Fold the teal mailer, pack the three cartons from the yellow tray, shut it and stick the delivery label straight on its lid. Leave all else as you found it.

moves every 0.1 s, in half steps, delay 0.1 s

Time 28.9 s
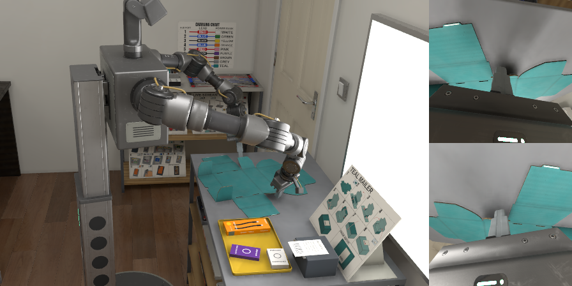C525 R578750658486592536424513436000e555654590 L544750741515592465599487507000e483649776

R481468549490500497500 L520468453510500503500
R479478548489500496500 L519476451511500504500
R478488551488500494500 L519488449512500506500
R478498551485500494500 L522498449514500505500
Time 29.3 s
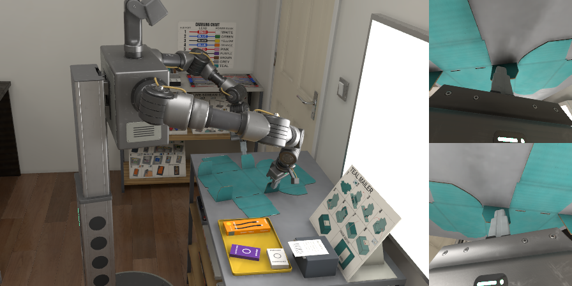C525 R574745667485592536425513436000e555651597 L548745732515592464599486506000e488646772

R480512550482500493500 L522512449518500507500
R482524546482500493500 L519524456519500509500
R483534540480500493500 L516534458522500509500
R485542534477500489500 L514542465522500509500
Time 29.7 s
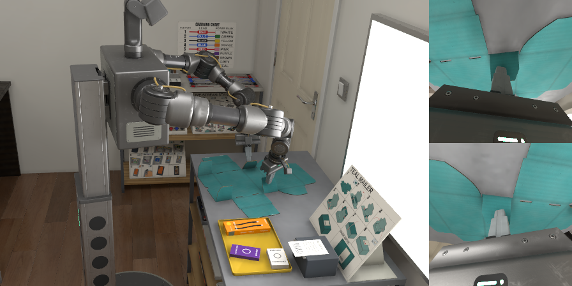C525 R569747679490596525425509434000e552650612 L552746721510597476599491505000e498646760

R490542520477500489500 L509540478522500509500
R496536511478500491500 L503536490522500509500
R500524503485500494500 L500524497516500505500
R498512501492500496500 L500512500510500503500
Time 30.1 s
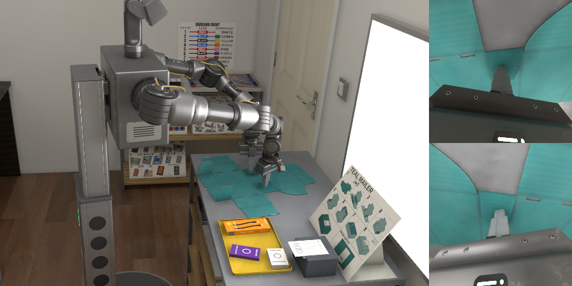C525 R567754684496599509426503433000e544655631 L555754716504600491600497504000e505651743

R500504500 L500504500501500502500
R499488498502500503510 L497486502496502501500e499482518
R499456496508500504506e535458457 L488446507490510497500e489448556
R496424491511504504520 L471408511491524494500
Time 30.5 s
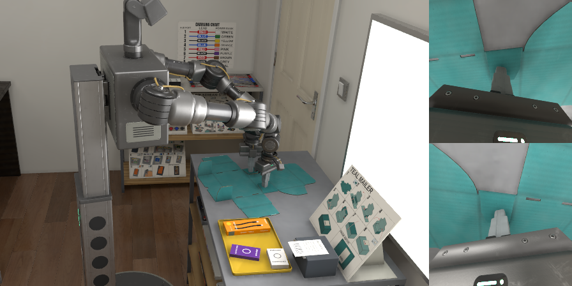C525 R567754684498600506426502433000e543654632 L554754716502600494600498504000e506650741

R480424493505510504500 L446412510500546497500
R463446497497516500535 L424442514511566502500
R455474503490518497500 L417476532517576502500
R455488503488520497531 L418494558514576502500
